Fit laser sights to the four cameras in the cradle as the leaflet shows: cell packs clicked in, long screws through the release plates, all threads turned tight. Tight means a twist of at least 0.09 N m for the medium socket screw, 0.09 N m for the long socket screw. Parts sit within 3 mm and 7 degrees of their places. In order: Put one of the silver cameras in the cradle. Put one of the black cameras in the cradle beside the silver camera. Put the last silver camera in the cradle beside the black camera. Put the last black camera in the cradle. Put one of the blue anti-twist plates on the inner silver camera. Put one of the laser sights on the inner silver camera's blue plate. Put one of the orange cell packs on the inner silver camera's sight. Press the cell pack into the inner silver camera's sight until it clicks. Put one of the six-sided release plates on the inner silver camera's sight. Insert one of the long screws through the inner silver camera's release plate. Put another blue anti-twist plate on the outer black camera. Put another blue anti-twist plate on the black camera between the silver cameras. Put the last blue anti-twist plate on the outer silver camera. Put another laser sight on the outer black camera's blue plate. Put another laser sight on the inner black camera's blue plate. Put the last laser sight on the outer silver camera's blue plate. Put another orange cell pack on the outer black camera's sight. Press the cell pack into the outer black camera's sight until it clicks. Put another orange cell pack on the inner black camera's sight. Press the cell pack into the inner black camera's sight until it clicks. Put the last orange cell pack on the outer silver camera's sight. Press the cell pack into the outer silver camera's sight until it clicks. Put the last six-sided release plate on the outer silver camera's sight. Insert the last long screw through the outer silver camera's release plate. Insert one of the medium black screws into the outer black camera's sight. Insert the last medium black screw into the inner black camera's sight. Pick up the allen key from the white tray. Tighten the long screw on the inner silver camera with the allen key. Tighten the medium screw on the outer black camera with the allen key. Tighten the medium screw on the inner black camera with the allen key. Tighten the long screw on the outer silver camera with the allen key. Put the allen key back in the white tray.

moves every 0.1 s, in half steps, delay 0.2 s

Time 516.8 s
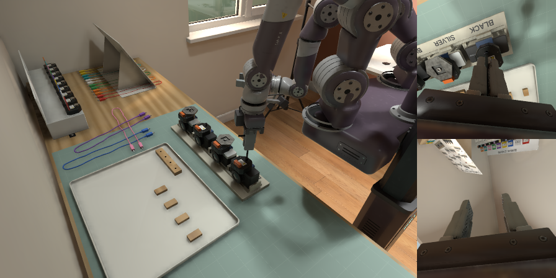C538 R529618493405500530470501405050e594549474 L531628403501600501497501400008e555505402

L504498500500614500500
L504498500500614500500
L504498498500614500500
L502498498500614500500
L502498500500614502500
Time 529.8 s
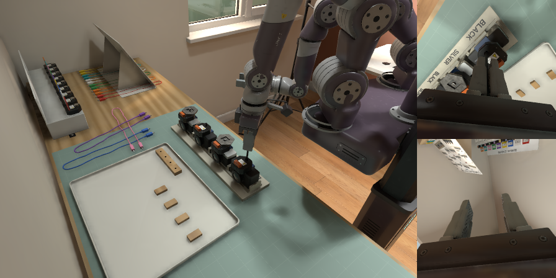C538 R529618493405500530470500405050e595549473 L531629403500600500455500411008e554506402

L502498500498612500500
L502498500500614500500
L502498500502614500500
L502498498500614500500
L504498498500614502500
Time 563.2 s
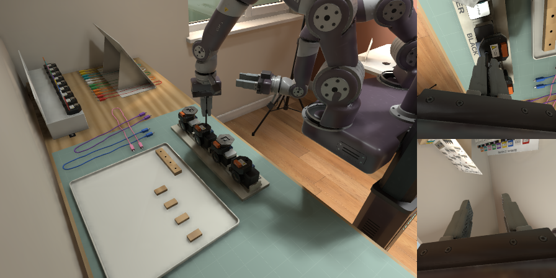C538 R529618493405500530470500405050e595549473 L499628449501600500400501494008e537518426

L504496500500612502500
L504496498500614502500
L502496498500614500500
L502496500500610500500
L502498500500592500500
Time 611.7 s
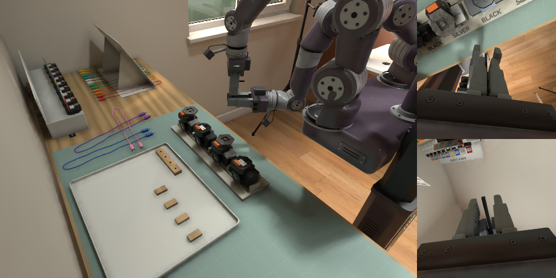C538 R517616451400498498502499400026e591550453 L523610453500600501502499600008e560504420

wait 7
R504500498
hold
hold
L502496500
hold
L502496500500500500514
hold
hold
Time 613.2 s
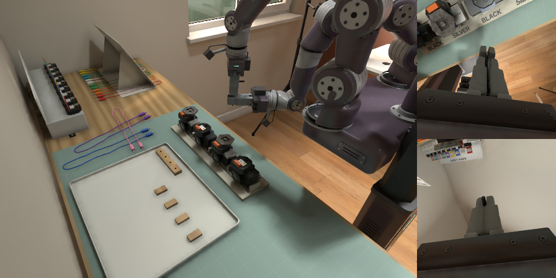C538 R517617451400499498502499400004e591550453 L522610453500600500502500600008e560504420

hold
L504494498
L504474498
R502498500504500500500 L504450500
R502496498524500501500 L504436500
R504496498548500500500 L502434498500498500500
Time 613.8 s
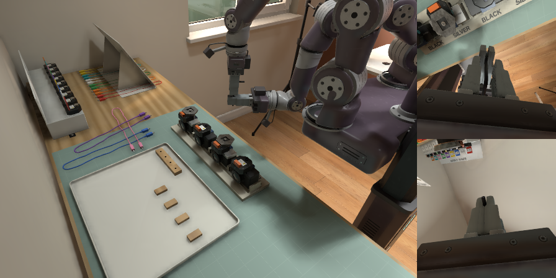C538 R517617451400499498502499400004e591550453 L522608453500600501502499600022e561503419

R504498500571500499500 L502454496498484500500
R502500500587500498500 L503474494498466500500
R502500500599500500500 L501490490500446500500
R502498500605500501500 L502500484500430500500
R502498500601500500500 L504502482500422498500
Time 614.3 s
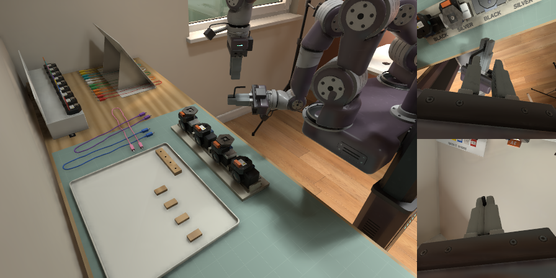C538 R517617451400500498502549413004e591550453 L523594452500600500489500599022e566500414

R502498498595500499500 L504500482500416498500
R504498498578500501500 L504500482498416500500
R504498500560500501500 L504502482498416500500
R502498500532500500500 L504502484500418500500
R502498500 L502502484500422500500
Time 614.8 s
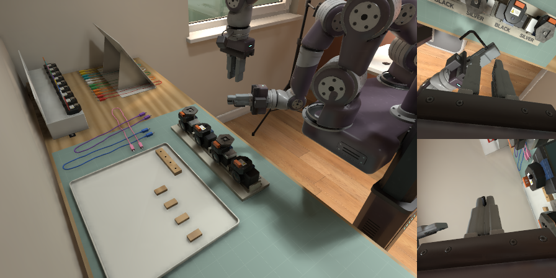C538 R517617451400500498501599485004e591549453 L523595448500600500424500566022e567499412

R504498500502500500500 L504510486500434500500
L503524490500446500500
L503544494498468500500
L502558498
L502554500500498500500
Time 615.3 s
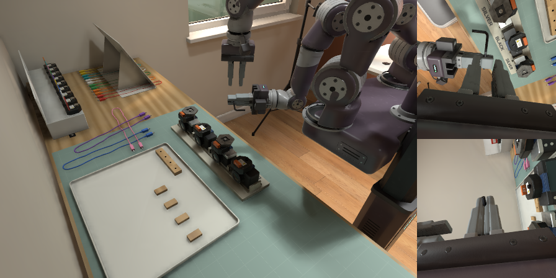C538 R517617451400501498501600500004e592549453 L523598444501600500400501503022e567500411

L504538500
R502498498 L504518498
hold
hold
hold
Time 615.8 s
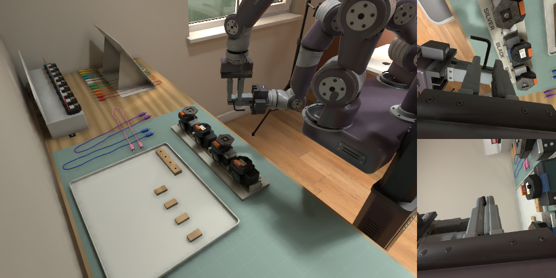C538 R517617451400501498501600500004e592549453 L523610444501600500400501498022e561503415

L504514502500502502500
L503530506502502502500
L503532506
L502526502500500502500
L502514498
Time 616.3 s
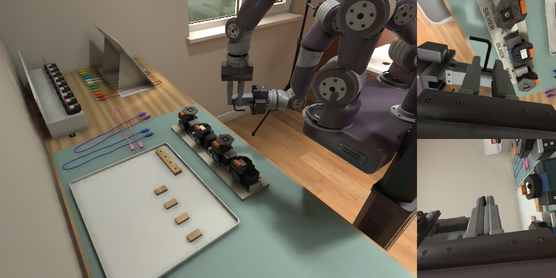C538 R517617451400501498501600500004e592549453 L523614444500600500400500499022e559504417

hold
hold
hold
L502498500500500500478
hold
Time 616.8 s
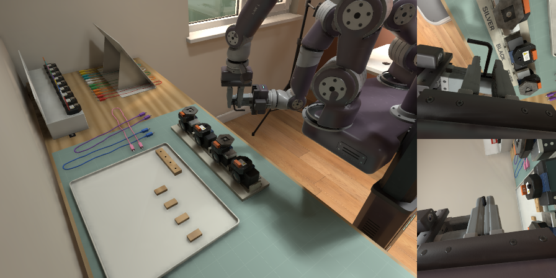C538 R517617451400501498501600500004e592549453 L523618445500600500400500499022e557506418

hold
hold
hold
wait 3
R504498500500500500522
hold
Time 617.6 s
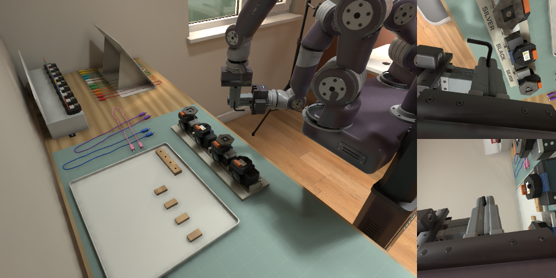C538 R517617451400501497501600500004e592549453 L523618445500600500400500499005e557506419

hold
hold
R508498499
R520498498
R532496500 L492498499
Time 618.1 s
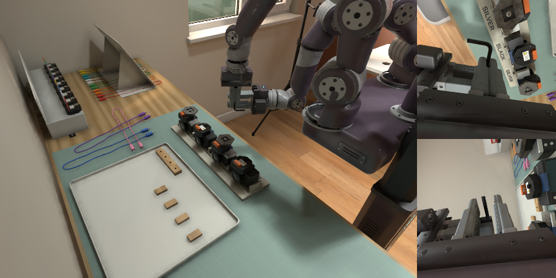C538 R517617451400501497501600500026e592549453 L523618445500600500400500499005e557506419

R540496501 L470498498
R541498513500504502500 L457502493500488500500
R532498534500508502500 L460506485500470502500
R521500559500512500500 L468508478500450502500
R511498578500516500500 L479512471500434502500
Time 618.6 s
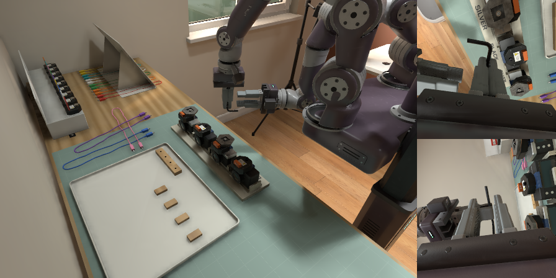C538 R526617453400501499501600500026e593548454 L515618444500600500400500492005e553507419

R507498592500520500500 L484514464500424502500
R508498598500522500500 L486514462500420500500
R512498598500522502500 L484516464500418500500
R515498594500522502500 L484516464500418500500
R516498583500520500500 L486516462500418500500
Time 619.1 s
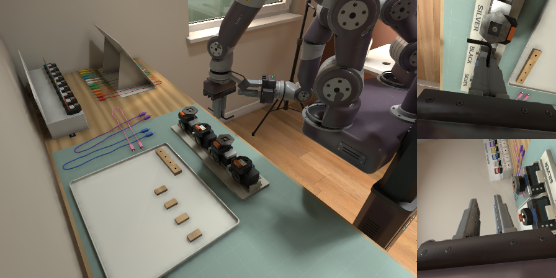C538 R528617474401501514501600499026e595548465 L510622436500600500422500437005e548510417

R516498566500516500500 L484514462498418500500
R511498542500510500500 L484514462498418502500
R506498519500506500500 L484516462500418502500
L484516462500418500500
L484514464500418500500
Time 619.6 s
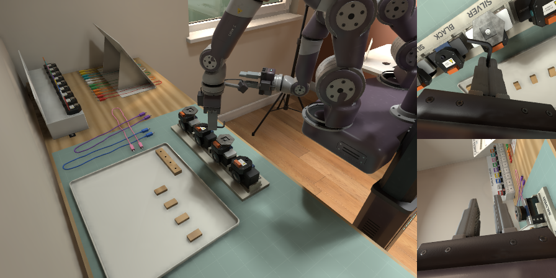C538 R531617495404501530500600499026e597548475 L504627425500600500499500400005e542513413

L484514464498418502500
L486514464498420500500
L486516464500420500500
L484516462500418502500
L486514462498418502500
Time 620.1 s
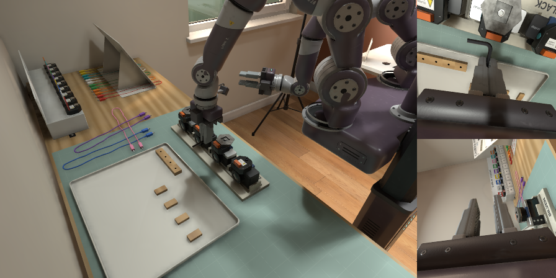C538 R531617495405501530500600499026e597548475 L499632415501600500571499429005e536516409

L484514464498418500500
L484514464500418500500
L484514464500418502500
L484520464500418502500
L486530466498422500500
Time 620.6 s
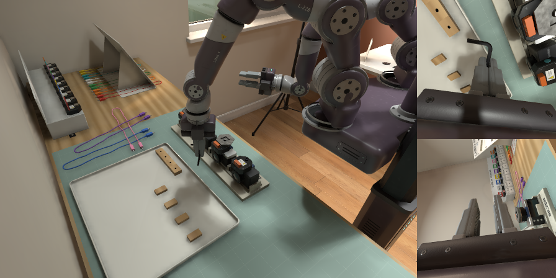C538 R531617495405501530500600499026e597548475 L494637405502600500600498501005e531521403

L489546471498436500500
L492566479500456502500
L497574490500476502500
L500572496500490502500
L502560500
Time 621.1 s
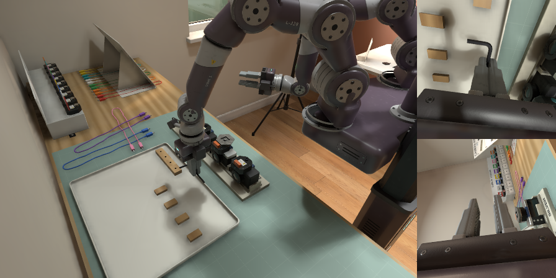C538 R531617495405501530500600499026e597548475 L490648397502600501584498555005e523530398

L504542500
L504524500
L502508500
hold
hold
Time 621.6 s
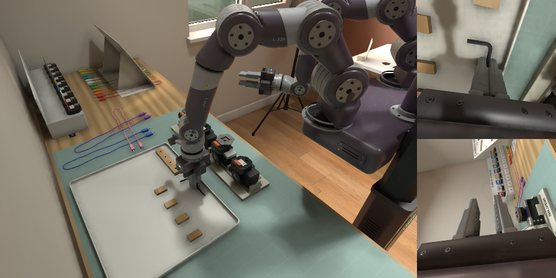C538 R531617495405501530500600499026e597548475 L490664397501600501581499558005e517542397

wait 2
L504498498500500500515
hold
L502498500
hold
L502486500
L502466500
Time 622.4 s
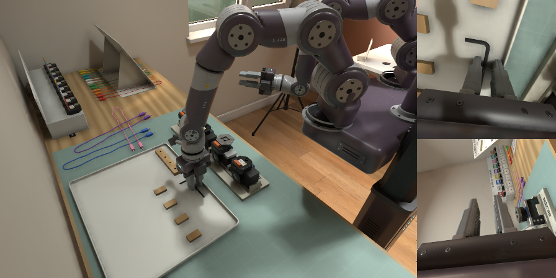C538 R531617495405500530500600499026e597548475 L490664397501600500581499558020e517542397

L510446499500500500530
L522428501
L538418501
L554416503
L560422503
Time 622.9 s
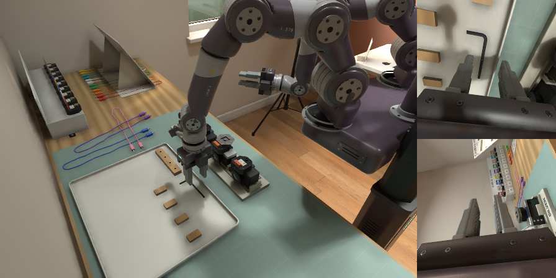C538 R531617495405500530500600499026e597548475 L492653397501600500581499558050e522533397

L554432503
L542448501
L530464500
L518478500
hold
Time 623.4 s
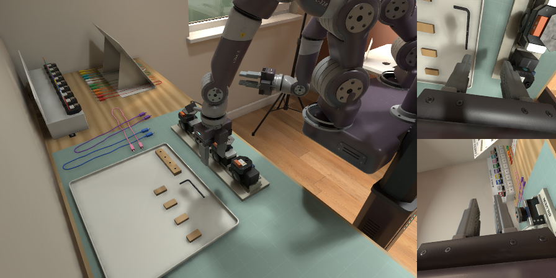C538 R531617495405500530500600499026e597548475 L505634398500600500581499558050e538515398

L504498500
hold
hold
hold
hold
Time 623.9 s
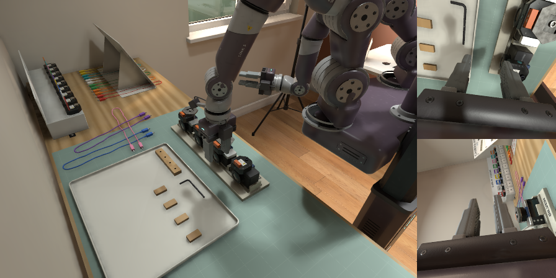C538 R531617495405501530500600499026e597548475 L507631398501600500581499558050e541513399

hold
hold
hold
hold
hold
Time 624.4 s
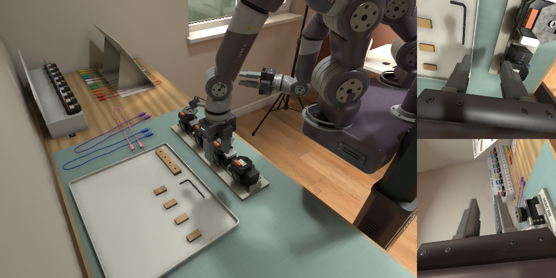C538 R531617495405501530500600499026e597548475 L507631398501600500581499558050e541513399

done
